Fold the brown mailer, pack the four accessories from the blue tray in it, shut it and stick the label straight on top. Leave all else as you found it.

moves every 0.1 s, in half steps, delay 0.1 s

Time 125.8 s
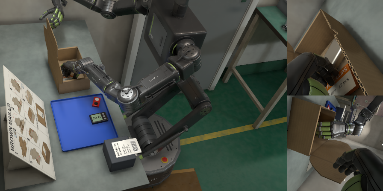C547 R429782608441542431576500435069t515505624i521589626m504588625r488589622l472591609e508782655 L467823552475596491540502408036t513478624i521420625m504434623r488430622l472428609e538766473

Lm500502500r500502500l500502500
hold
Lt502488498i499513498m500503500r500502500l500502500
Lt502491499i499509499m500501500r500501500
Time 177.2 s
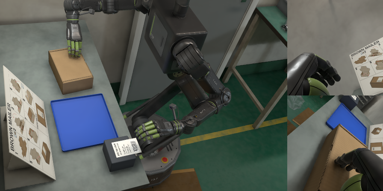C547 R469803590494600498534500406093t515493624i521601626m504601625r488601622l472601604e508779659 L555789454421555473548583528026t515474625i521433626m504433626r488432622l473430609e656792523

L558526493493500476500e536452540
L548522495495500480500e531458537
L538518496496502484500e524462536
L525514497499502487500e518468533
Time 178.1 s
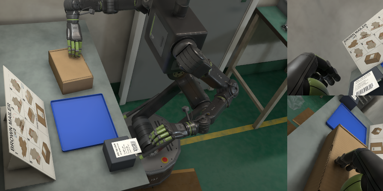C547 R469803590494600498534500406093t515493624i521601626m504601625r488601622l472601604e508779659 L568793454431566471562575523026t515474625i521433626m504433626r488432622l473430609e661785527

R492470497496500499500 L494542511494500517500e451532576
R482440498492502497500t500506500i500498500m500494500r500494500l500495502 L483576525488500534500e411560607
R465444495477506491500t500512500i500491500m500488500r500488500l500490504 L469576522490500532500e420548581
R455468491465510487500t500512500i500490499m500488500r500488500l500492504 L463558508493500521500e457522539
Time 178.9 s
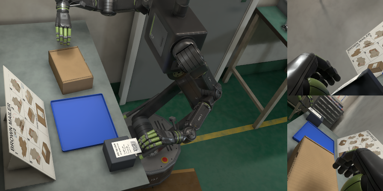C547 R454789587506589455520455413055t515512625i521583626m504580625r488581622l472584609e506781654 L556808456419547465544588516026t515474625i521433626m504433626r488432622l473430609e646799532

R458494488462510487500t500503500i500495500m500497500l500497500 L485506493e508490509
R470496490472508491500i500497500m500499500r500497500 L493506496t500494500i500506500m500506500r500506500l500505500e510488516
R487498493t500499500i500499500
R499502496496502499500t500504500i500497500m500499500 Li500506500m500506500r500506500l500505500
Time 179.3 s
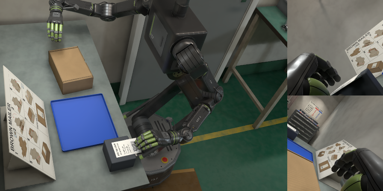C547 R447787584509577437511436424049t515514625i521578626m504578625r488579622l473581609e506784650 L554808455419547466544588517021t515471625i521436626m504435626r488435622l473432609e647799529

Rt499500500i500499500m499500500 Lt500495500i500506500m500506500r500506500l500505500
Rt500506500i500497500m500499500 Lt500495500i500506500m500506500r500506500l500505500
Rt500501500i500501500m500501500 Lt500495500i500507500m500506500r500506500l500505500
Ri500501500 Lt500495500i500507500m500506500r500506500l500506500
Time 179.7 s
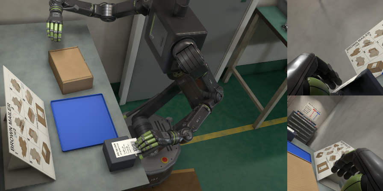C547 R447787584509576436511435425045t515517625i521577626m504577625r488578622l473581609e506785650 L554808455419547466544588517005t515464625i521444626m504444626r488443622l473439609e647799529

Rt500498500 Lt500495499i500506499m500506499r500506500l500506500
Lt500495500l500506500
Lt501495498i500504498m500502498r500506499l500508500
Rm500499500 Lt501489496i500506497m500502498
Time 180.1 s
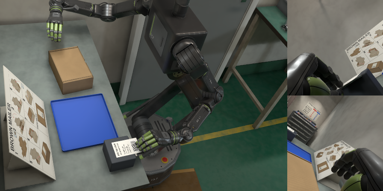C547 R447787584509576436511435425048t515516625i521578626m504578625r488578622l473581609e506785650 L554808455419547466544588516000t515463625i521448626m504447626r488449622l473447610e647799529

Lt502484494i499509497m500503498
Lt502484494
hold
Lr501503499
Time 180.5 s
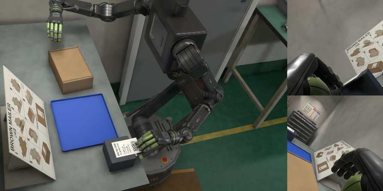C547 R447787584509576436511435424047t515516625i521578626m504578625r488578622l473581609e506785650 L554808455419547465544588516000t515461624i520449626m504448625r487450622l473451610e647799529

R499502496 Lt502486495
hold
hold
R501502496
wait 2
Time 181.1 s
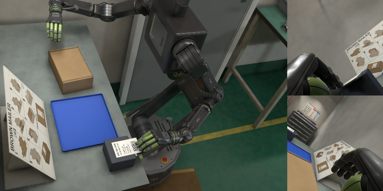C547 R447787584509576436511435424047t515516625i521578626m504578625r488578622l473581609e506784649 L554808455419547465544588516000t515461624i520449626m504448625r488450622l473451610e647799529

L514486503
L527464507
L537444512
L535432513
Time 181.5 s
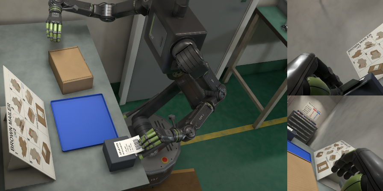C547 R447787584509576436511435424047t515516625i521578626m504578625r488578622l473581609e506784649 L558800457419547465544588517000t515459624i520449626m504448625r488453621l473451610e653794531

L521426510
L507426504
L500440503
L499462501
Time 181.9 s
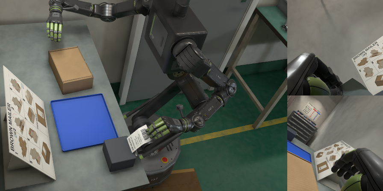C547 R447787584509576436511435425047t515516625i521578626m504578625r488578622l473581609e506784649 L561784459419548466545588517000t515459624i520449626m504448625r488453621l473451610e661785529

L499484501
L499498499
hold
Lt501489496i500509497
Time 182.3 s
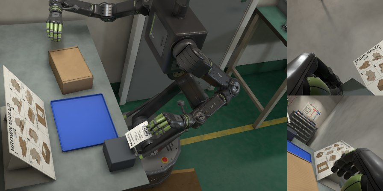C547 R447787584509576436511435425047t515516625i521578626m504578625r488578622l473581609e506784649 L561781459419547466544588517000t515459624i520449626m504448625r488453621l473451610e662784528

L500508497
hold
L501508499
L500508500
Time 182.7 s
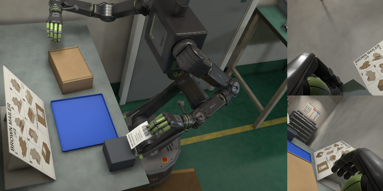C547 R447787584509576436511435424047t515516625i521578626m504578625r488578622l473581609e506784649 L561781459419547466544588517000t515459624i521449626m504447625r488453621l473451610e662784528

L499508499
hold
hold
hold
Le494498534
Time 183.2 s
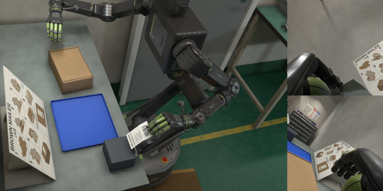C547 R447787584509576436511435424047t515516625i521578626m504578625r488578622l473581609e506784649 L561781459419547466544588517000t515459624i521449626m504447625r488453621l473451610e662784528

Le480512545
Le468520551
Le463524553
Le456526555
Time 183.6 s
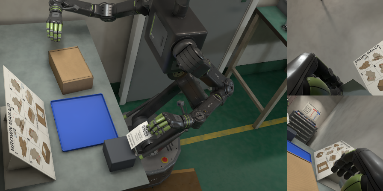C547 R447787584509576436511435424047t515516625i521578626m504578625r488578622l473581609e506784649 L561781459419547465544588516000t515459624i521449626m504447625r488453621l473451610e655790533

L500508497501502499500e449528556
Le453522552
L501508499
hold
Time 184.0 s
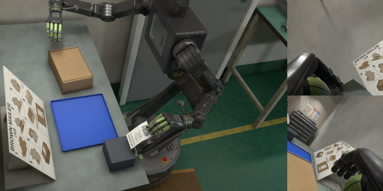C547 R447787584509576436511435424047t515516625i521578626m504578625r488578622l473581609e506784649 L561781459419547466544588517000t515459624i521450626m504447625r488453621l473451610e646797537

L501506499
hold
hold
Le517476526
Le545458512
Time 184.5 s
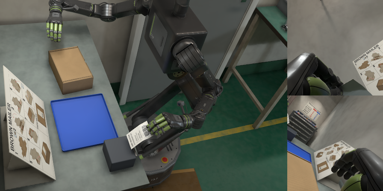C547 R447787584509576436511435424047t515516625i521578626m504578625r488578622l473581609e506784649 L561781459419547466544588517000t515459624i521449626m504447625r488453621l473451610e646797537

L501506496e559444503
L501506496500500500500e558442499
Le551444498
Le545446498
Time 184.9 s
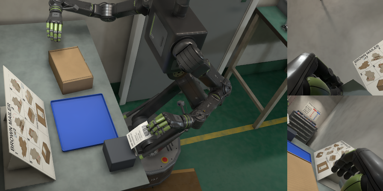C547 R447787584509576436511435425047t515516625i521578626m504578625r488578622l473581609e506784649 L561781459419547466544588516000t515459624i521450626m504447625r488453621l473451610e657789532

L501506499500500500500e540448498
Le534454498
L500506497e528458497
Le525460497
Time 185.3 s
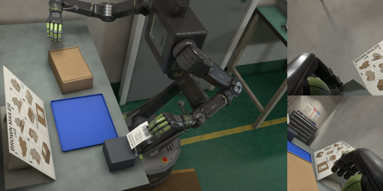C547 R447787584509576436511435425047t515516625i521578626m504578625r488578622l473581609e506784649 L561781460419547466544588517000t515459624i521450626m504447625r488453621l473451610e666779524

L500506497500500500500e521462499
Le521464499
L482508501496500513500e494508514
L448508512487500535500
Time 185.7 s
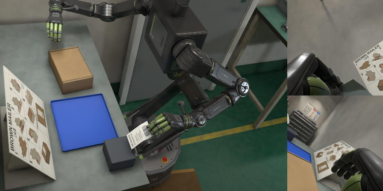C547 R447787584509576436511435424047t515516625i521578626m504578625r488578622l473581609e506784649 L560781460418546466544589516000t515459624i521450626m504447625r488453621l473451610e668775520

L422506526483500548500
L412504539485500542500
L410502549488502531500
L412504559490502524500e420556542
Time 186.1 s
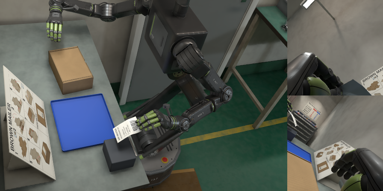C547 R447787584509576436511435424047t515516625i521578626m504578625r488578622l473581609e506784649 L544780466409515462514599506000t515459624i521450626m504447625r488453621l473451610e648798527

L415504564493502518500e435540533
L419502569496500513500e446528528
L421500574499498507500e454520528
L426502578500498500500e457514534
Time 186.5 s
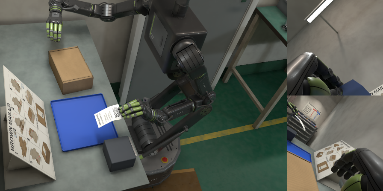C547 R447787584509576436511435424047t515516625i521578626m504578625r488578622l473581609e506784649 L525779480408501461501600500000t515459624i521450626m504447625r488453621l473451610e635806530

L430502583501498496500e456512541
L431502584501498496500e451510545
L431500584501498496500e446508550
L437500579501498493500e447504552
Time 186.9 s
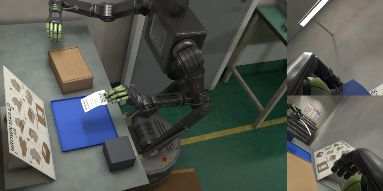C547 R447787584509576436511435424047t515516625i521578626m504578625r488578622l473581609e506784649 L510778498409502458502600501000t515459624i521450626m504447625r488453621l473451610e626809536

L463502548i499509496m501504499e464500541
L490504515e484496527
L501506499501502499500e491496520
hold
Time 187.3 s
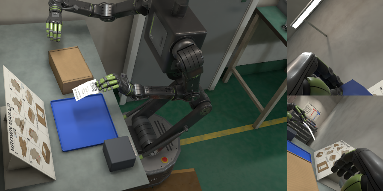C547 R447787584509576436511435425047t515516625i521578626m504578625r488578622l473581609e506784649 L503778507410505457505600502000t515459624i522450625m504447626r488453621l473451610e622809538

hold
Le491498514
Le494502497
Le495506483
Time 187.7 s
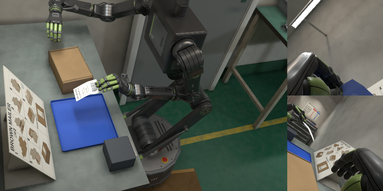C547 R447787584509576436511435424047t515516625i521578626m504578625r488578622l473581609e506784649 L503778507409506458505600502000t515459624i522450625m505447626r488453621l473451610e623810537

L503506494e495508477
Le493508476
Le489508474
Le486508472
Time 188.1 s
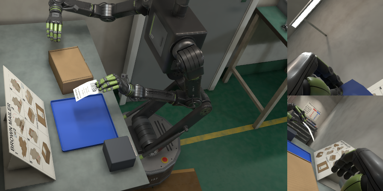C547 R447787584509576436511435424047t515516625i521578626m504578625r488578622l473581609e506784649 L503778507409505458505600502000t515459624i522450625m505447626r488453621l473451610e624812525

Le483508472
Le482506487
hold
hold
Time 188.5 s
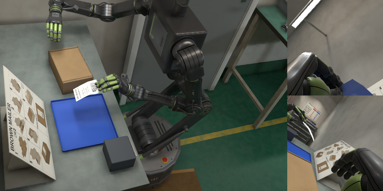C547 R447787584509576436511435424047t515516625i521578626m504578625r488578622l473581609e506784649 L503778507409505458505600502000t515459624i522450625m505447626r488453621l473451610e624812517

hold
L501504499
L499498499501500499500e481504530
L496488501501498496500e477506531
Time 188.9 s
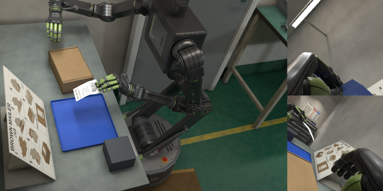C547 R447787584509576436511435424047t515516625i521578626m504578625r488578622l473581609e506784649 L503778507409506458505600502000t515459624i522450625m505447626r488453621l473451610e624812517

L496482504e473506535
L496476507501500496500t502489496m500505497e471506539
L494472508503500494500e467506541
L493472510503498494500e464508541
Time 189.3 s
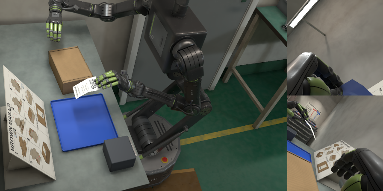C547 R447787584509576436511435424047t515516625i521578626m504578625r488578622l473581609e506784649 L501772509410509457508600503000t515459624i522450625m505448626r488453621l473451610e622813519

L493474510503498494500e461508541
L493474510503498494500e459508535
L490476513504500493500e452508522
L489480514503498492500e442510501
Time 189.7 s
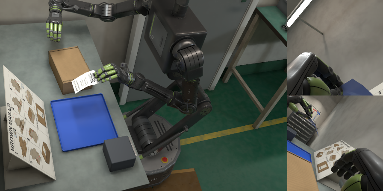C547 R447787584509576436511435424047t515516625i521578626m504578625r488578622l473581609e506784649 L499766512411513456512599506000t515460624i522450625m504448625r488453621l473451610e616814521

L484482518504498490500e425512475
L481488524506500489500e407510454
L480498528504500487500e394504447
L480508531504500487500e389498455
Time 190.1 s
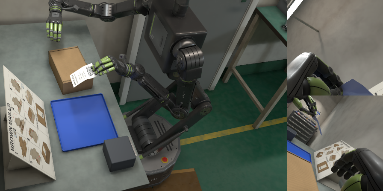C547 R447787584509576436511435424047t515516625i521578626m504578625r488578622l473581609e506784649 L496762517412521457519598509000t515460624i522450625m504448625r488453621l473451610e603816506

L478516532504500487500e387490468
L480522534504502487500e388484478
L483528534506502489500e394480486
L486534531504502490500e401478496
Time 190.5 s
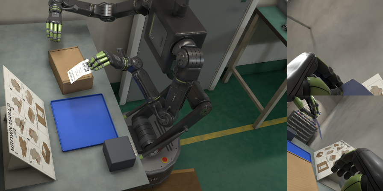C547 R447787584509576436511435424047t515516625i521578626m504578625r488578622l473581609e506784649 L491765525414530458527595512000t515460624i522450625m504448625r488453621l473451610e585812493

L488538528504502490500e411476503
L491542523504502490500e421478511
L496538518504502490500e432480519
L498534513503502492500e443486525
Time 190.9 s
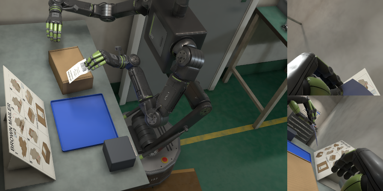C547 R447787584509576436511435424047t515516625i521578626m504578625r488578622l473581609e506784649 L488772531416536460533593514000t515460624i522450625m504448625r488453621l473451610e575807487

L500526506503500494500e454492528
L500518500e463498534
L503508497e470502535
hold
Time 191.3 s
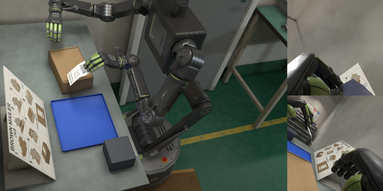C547 R447787584509576436511435424047t515516625i521578626m504578625r488578622l473581609e506784649 L488777533417540461537591516000t515460624i522450625m504448625r488453621l473451610e570804485

hold
hold
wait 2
L501500496t503488496
hold
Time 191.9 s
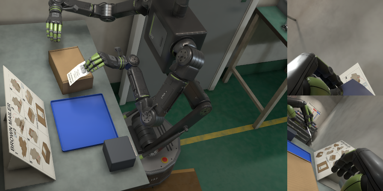C547 R447787584509576436511435424047t515516625i521578626m504578625r488578622l473581609e506784649 L488777533418541461537591516000t515460624i522450625m504448625r488453621l473451610e570804485

hold
L503502497
hold
L500504500
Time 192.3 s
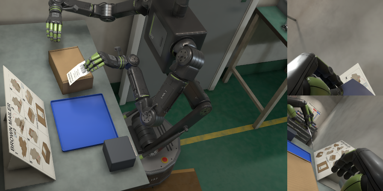C547 R447787584509576436511435424047t515516625i521578626m504578625r488578622l473581609e506784649 L488777533418541461537591516000t516460624i522450625m504448625r488453621l473451610e570804485

L484506527500498497500
L464508560501496496500
L454508582503496494500
L452510586501496493500e421482625
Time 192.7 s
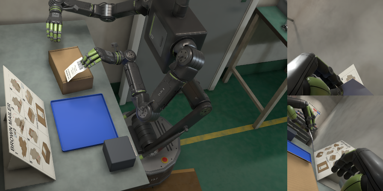C547 R447787584509576436511435424047t515516625i521578626m504578625r488578622l473581609e506784649 L482778542419543459539590517000t516460624i522450625m504448625r488453621l473451610e566805493

L454514582501496493500e408458607
L460520576e407444594
L473534561503498497500e431452584
L487548547e467474580
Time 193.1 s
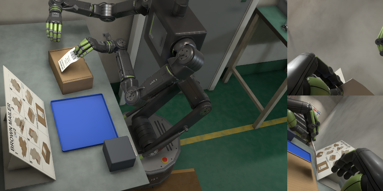C547 R446787584509576436511435424047t515516625i521578626m504578625r488578622l473581609e506784649 L472782560422546457542589519000t516460624i522449625m504448625r488453621l473451610e551799509

L505556531e496496571
L521558519e516512562
L527554510e521514555
L525548509
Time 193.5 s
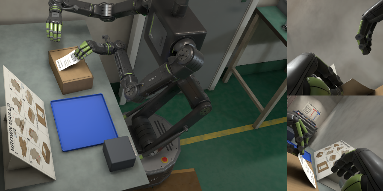C547 R447787584509576436511435424047t515516625i521578626m504578625r488578622l473581609e506784649 L474795567423547457542588520000t516460624i522449625m504448625r488453621l473451610e552801516

L520536506
L514524503
L508512500
hold
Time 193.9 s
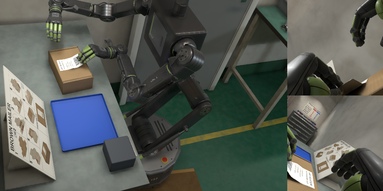C547 R447787584509576436511435424047t515516625i521578626m504578625r488578622l473581609e506784649 L476800568423547458542588520000t516460624i522449625m504448625r488453621l473451610e554802517

L504502499
hold
hold
Le478482538
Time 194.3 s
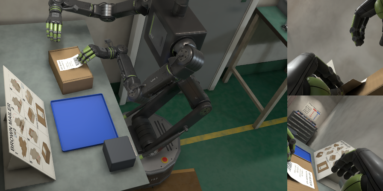C547 R447787584509576436511435425047t515516625i521578626m504578625r488578622l473581609e506784649 L477800568423547458543588520000t516460624i522449625m504448625r488453621l473451610e554802517

Le466474534
R504502496 Le463472534
R509502480503498500500 L503500500500498500500
R515504461 L506500503500496500500
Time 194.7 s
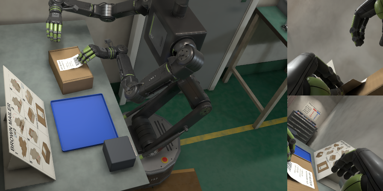C547 R447787583509577436511436424047t515516625i521578626m504578625r488578622l473581609e506785649 L476800568423547457542588520000t516460624i522449625m504448625r488453621l473451610e550799516

R519506448500496500500 L507502504500494500500e505498562
R520508446500496500500 L504502501500494500500e509500564
R520510446 L504502501500494500500e499492559
R522512442503498500500 L504502501500496500500e488484554
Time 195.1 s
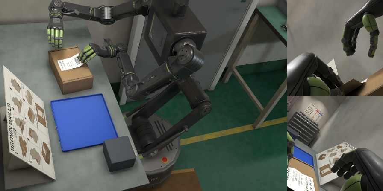C547 R451788572511577437513436425047t515516625i521578626m504578625r488578622l473581609e506787644 L477800570425547454542588522000t516460624i522449625m504448625r488453621l473451610e552800520

R526518435 L503502500e483482548
R529524430 Le483482545
R529524438 L503500500500500500500
R523520455
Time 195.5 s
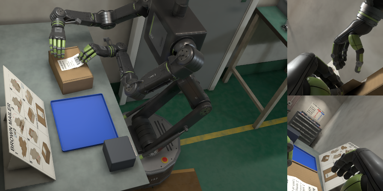C547 R456792560511577437514436424047t515516625i521578626m504578625r488578622l473581609e506790640 L477800570425547453541588522000t515460624i522450625m504448625r488453621l473451610e550799520

R513512476
hold
R503500497
hold
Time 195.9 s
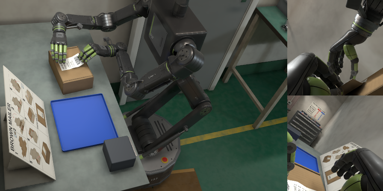C547 R457794556511577437513436424047t515516625i521578626m504578625r488578622l473581609e507792637 L477800570425547453541588522000t515460624i522450625m504448625r488453621l473451610e550799521

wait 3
R504502499
hold
hold
R504514496 L503504497
R506524494 L501506496
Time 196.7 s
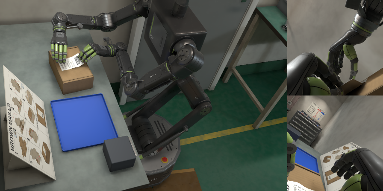C547 R458794556511577437514436424047t515516625i521578626m504578625r488578622l473581609e508792637 L477800570425547453541588522000t515460624i522450625m504448625r488453621l473451610e550799521

R506524494 L500508497
R503518494 L499506496
Lt502487495m500503499r500501499
hold
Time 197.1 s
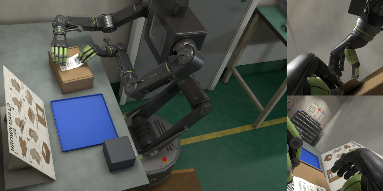C547 R458798555511577437513436424045t515518624i521578626m504578625r488578622l473581609e509793636 L477801570425547453541588522000t516460624i522449625m504449625r488453621l473451610e550799521

hold
R504506496500498500500t500497500
Rt499496500
R504510496
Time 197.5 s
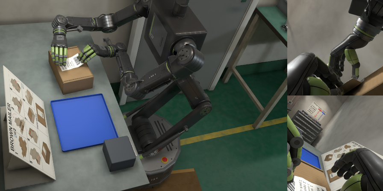C547 R458798555511577437514436424044t515518624i521578626m504578625r488578622l473581609e508793636 L477801570425547453541588522000t516460624i522449626m504449625r488452621l473451610e550799521

R504514496t500495500
R504516496t500494500
R503516494
R503516494t499492501 Lt501488495
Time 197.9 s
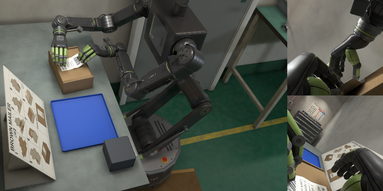C547 R458799555511577437514436425043t516520623i521578626m504578625r488578622l473581609e509794636 L477801570425547453541588522000t516460624i522449626m504448625r488453621l473451610e550799521

R504518493t499490501
hold
R504518493t498488502
R504520493t498487502
